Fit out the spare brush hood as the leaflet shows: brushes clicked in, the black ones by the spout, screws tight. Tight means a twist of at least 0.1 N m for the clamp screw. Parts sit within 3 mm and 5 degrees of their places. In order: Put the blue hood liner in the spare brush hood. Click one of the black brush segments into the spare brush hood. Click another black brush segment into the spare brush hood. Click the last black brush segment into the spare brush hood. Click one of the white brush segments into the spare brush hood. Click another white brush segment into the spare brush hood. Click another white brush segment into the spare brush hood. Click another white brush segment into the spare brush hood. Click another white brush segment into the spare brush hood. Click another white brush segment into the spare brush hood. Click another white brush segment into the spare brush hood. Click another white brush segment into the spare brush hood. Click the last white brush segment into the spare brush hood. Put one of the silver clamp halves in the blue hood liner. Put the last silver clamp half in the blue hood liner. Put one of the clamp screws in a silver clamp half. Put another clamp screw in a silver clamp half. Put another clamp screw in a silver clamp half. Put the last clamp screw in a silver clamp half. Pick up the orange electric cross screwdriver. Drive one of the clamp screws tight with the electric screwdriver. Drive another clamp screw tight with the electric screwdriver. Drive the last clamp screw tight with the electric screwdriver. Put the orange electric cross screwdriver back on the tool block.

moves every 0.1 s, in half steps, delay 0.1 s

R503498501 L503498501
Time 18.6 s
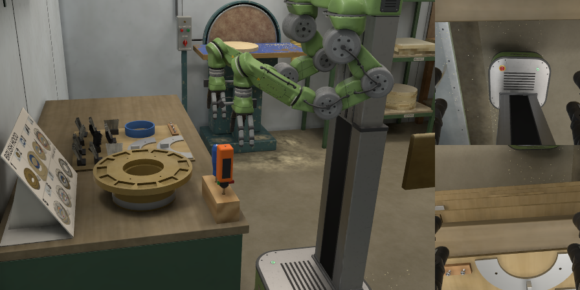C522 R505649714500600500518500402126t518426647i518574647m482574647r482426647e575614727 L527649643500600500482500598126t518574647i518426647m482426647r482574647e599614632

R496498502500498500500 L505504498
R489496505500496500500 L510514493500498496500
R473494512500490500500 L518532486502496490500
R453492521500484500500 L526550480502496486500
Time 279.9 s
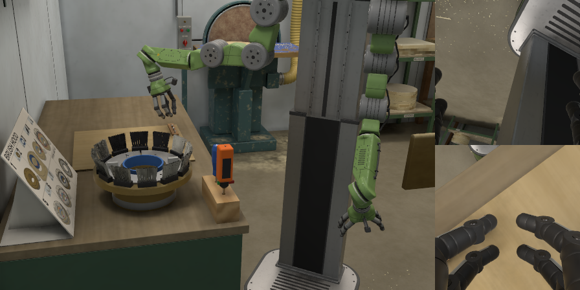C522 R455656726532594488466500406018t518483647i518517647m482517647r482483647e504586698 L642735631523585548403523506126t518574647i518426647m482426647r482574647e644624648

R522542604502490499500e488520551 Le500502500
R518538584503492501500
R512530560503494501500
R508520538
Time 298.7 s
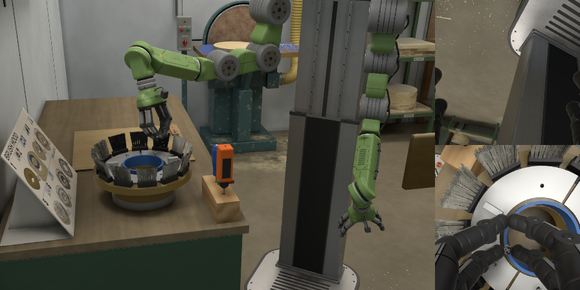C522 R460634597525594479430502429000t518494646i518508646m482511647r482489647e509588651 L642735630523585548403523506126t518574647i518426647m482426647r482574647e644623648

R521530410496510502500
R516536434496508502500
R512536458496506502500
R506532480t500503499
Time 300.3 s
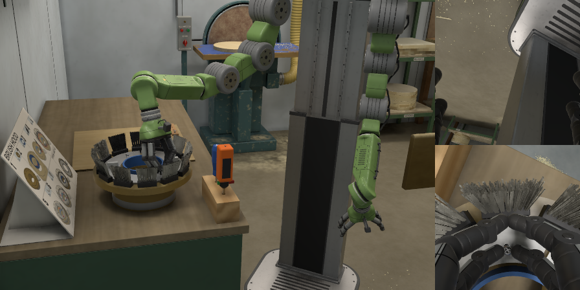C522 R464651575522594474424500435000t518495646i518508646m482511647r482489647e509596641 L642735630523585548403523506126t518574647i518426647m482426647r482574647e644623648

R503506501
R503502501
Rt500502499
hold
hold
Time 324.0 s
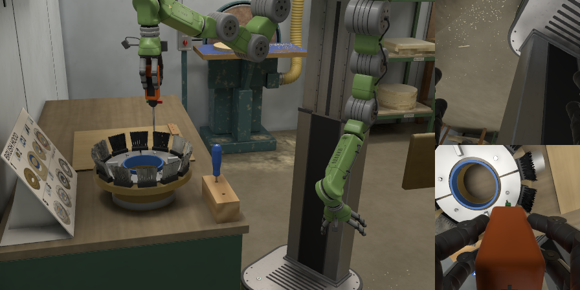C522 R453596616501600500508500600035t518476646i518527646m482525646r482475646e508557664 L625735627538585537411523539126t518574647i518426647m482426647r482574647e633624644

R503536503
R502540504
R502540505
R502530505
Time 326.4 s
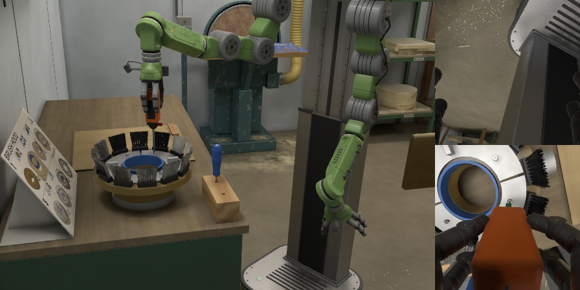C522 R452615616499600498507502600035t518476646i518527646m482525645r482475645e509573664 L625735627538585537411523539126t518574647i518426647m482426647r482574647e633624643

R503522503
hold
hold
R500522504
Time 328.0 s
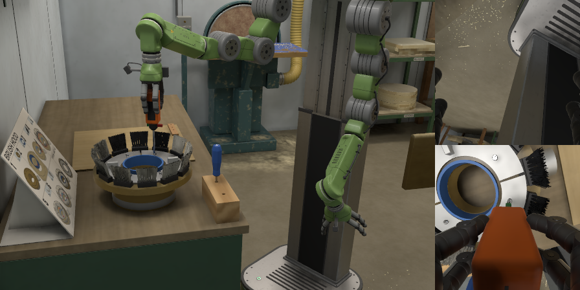C522 R452616616499600498507502600035t518476646i518526645m482525645r482474646e509573664 L625735627538585537411523539126t518574647i518426647m482426647r482574647e633624644

hold
hold
hold
R502520504
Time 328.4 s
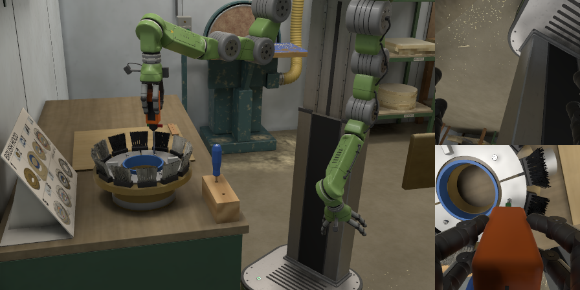C522 R452616616499600498507502600035t518476646i518526645m482525645r482474645e509574665 L625735627538585537411523539126t518574647i518426647m482426647r482574647e633624644

hold
hold
hold
hold
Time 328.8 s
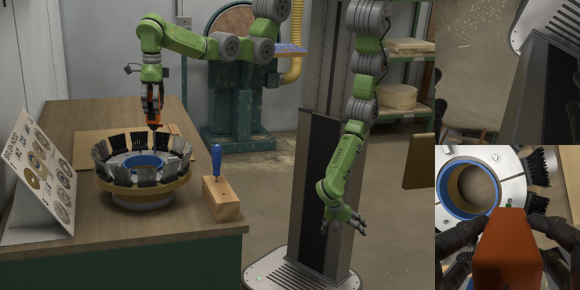C522 R453616616499600498507502600035t518476646i518526646m482525645r482474645e509574665 L625735627538585537411523539126t518574647i518426647m482426647r482574647e633624643

hold
hold
hold
hold
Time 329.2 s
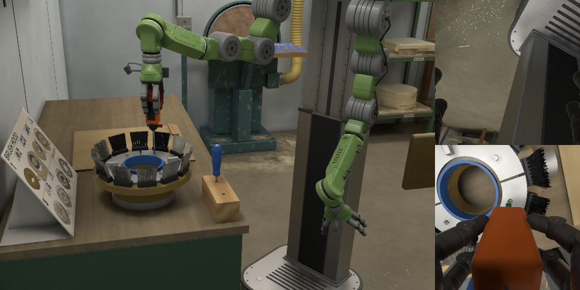C522 R452616616499600498508502600035t518476646i518526645m482525645r482474645e509574665 L625735627538585537411523539126t518574647i518426647m482426647r482574647e633624643

R502522504
hold
hold
hold
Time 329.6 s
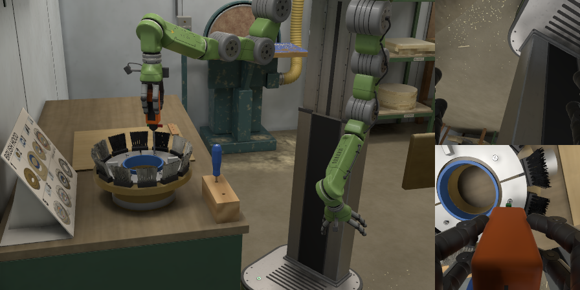C522 R453616616499600498508502600035t518476646i518526646m482525645r482474645e509574665 L625735627538585537411523539126t518574647i518426647m482426647r482574647e633624644

hold
hold
hold
hold
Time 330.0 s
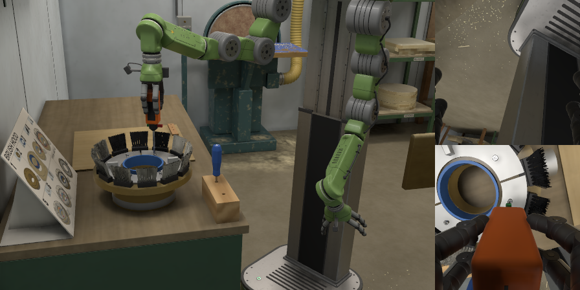C522 R452616616499600498508502600035t518476646i518526645m482525645r482474645e509574665 L625735627538585537411523539126t518574647i518426647m482426647r482574647e633624643

hold
hold
hold
hold
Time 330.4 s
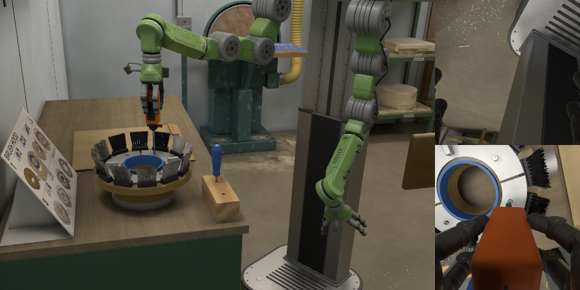C522 R452616616499600498508502600035t518476646i518526645m482525645r482474645e509574665 L625735627538585537411523539126t518574647i518426647m482426647r482574647e633624644

hold
R502514504
R502502504
R500488504
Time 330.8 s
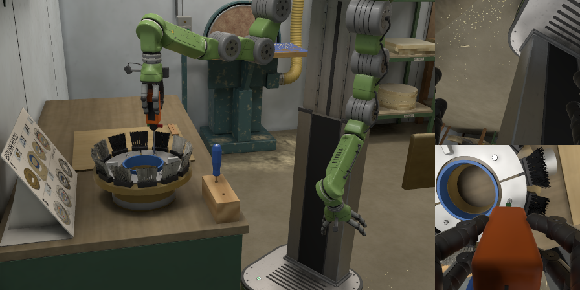C522 R453616616499600498508502600035t518476646i518526646m482525645r482474645e509574665 L625735627538585537411523539126t518574647i518426647m482426647r482574647e633624644

R500472504
R503462503
R506466504
hold
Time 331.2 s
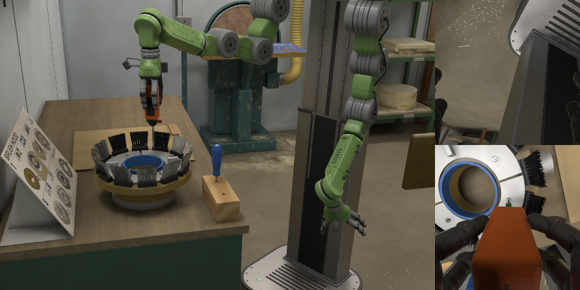C522 R452611616500600499508501600035t518476646i518526646m482525645r482475646e509570665 L625735627538585537411523539126t518574647i518426647m482426647r482574647e633624644

R503490501
hold
hold
hold
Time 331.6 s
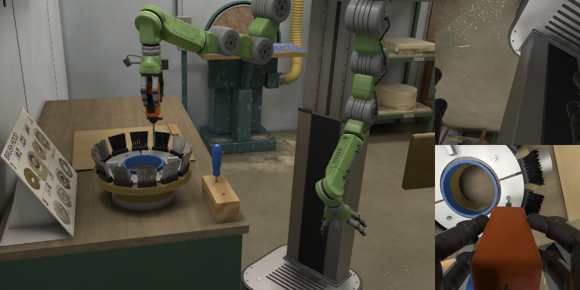C522 R452610616500600499508501600035t518476646i518526646m482525645r482475646e509569664 L625735627538585537411523539126t518574647i518426647m482426647r482574647e633624644

hold
R504506505
R505516506498500501500
R505520506
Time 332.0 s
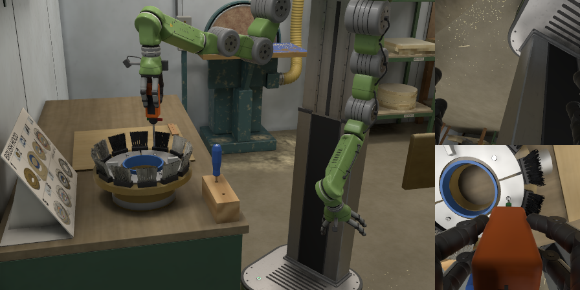C522 R453611616500600499508501600035t518476646i518526646m482525645r482475646e509569665 L625735627538585537411523539126t518574647i518426647m482426647r482574647e633624644

R504520505
R503518503498500501500
R503516501
R500510500
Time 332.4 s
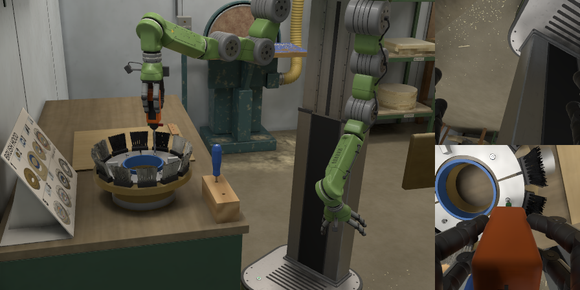C522 R453616617500600498508502600035t518476646i518527646m482525645r482475646e510574666 L625735627538585537411523539126t518574647i518426647m482426647r482574647e633624644

hold
R503508501
R504504500
R505504502
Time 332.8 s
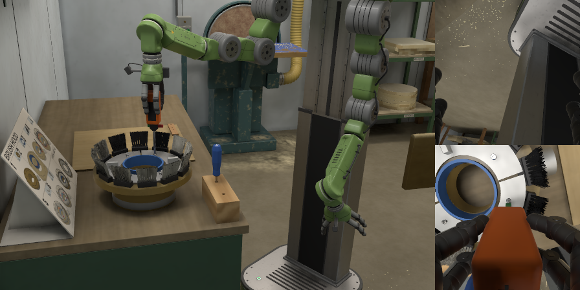C522 R453616617500600498507503600035t518476646i518526646m482525645r482475646e510574666 L625735627538585537411523539126t518574647i518426647m482426647r482574647e633624644

R504506505
R502506505
R500510504
R499512503
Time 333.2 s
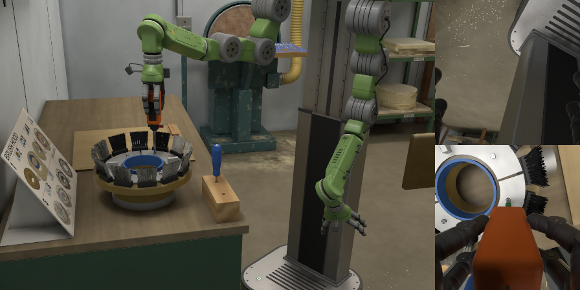C522 R453617617499600497507503600035t518476646i518527646m482525645r482475646e511575666 L625735627538585537411523539126t518574647i518426647m482426647r482574647e633624644

R501518502
hold
hold
R501518502
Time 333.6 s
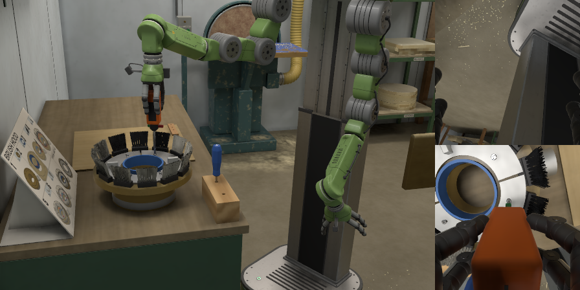C522 R453617617499600497507503600035t518476646i518526646m482525645r482475645e510575666 L625735627538585537411523539126t518574647i518426647m482426647r482574647e633624643

hold
hold
R500518504501502497500t501533484i500456477r500542478
R500518504
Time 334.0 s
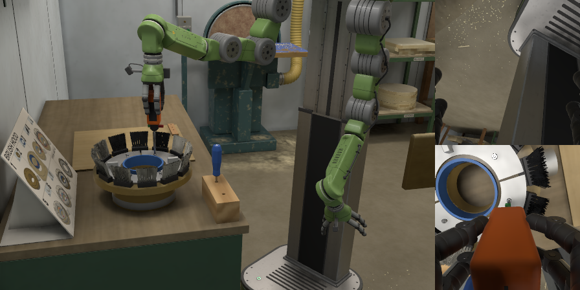C522 R453617616499600497506503600035t517475646i518525645m482526645r482476645e510575666 L625735627538585537411523539126t518574647i518426647m482426647r482574647e633624643

hold
hold
R500510504
R500502504
R501498502501502497500
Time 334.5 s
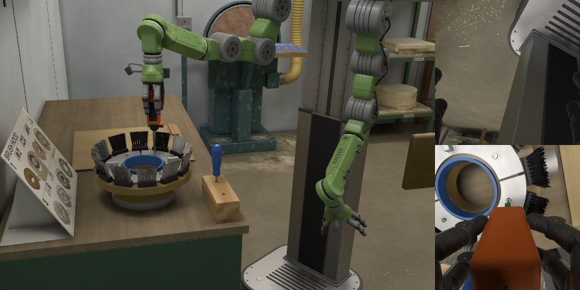C522 R453617617500600497505503600035t518475646i518526645m482526645r482476645e510575666 L625735627538585537411523539126t518574647i518426647m482426647r482574647e633624643

R502494504502498499500
R502492504500494500500
R502488504500494500500
R502482504
